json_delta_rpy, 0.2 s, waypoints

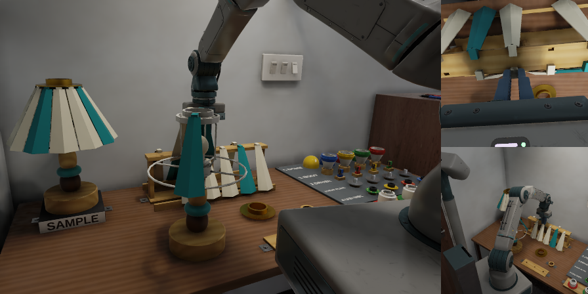R 627 255 934, 1 0 -100, 23 -97 0, 11. Base. Camera -206 389 1157, 94 -21 -26, -21 -98 2

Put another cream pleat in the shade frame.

{"arm": {"position": {"x": -4.6, "y": -3.5, "z": 33.5}, "rotation": {"roll": 0.0, "pitch": 0.0, "yaw": 0.5}, "grip": 0.08}}
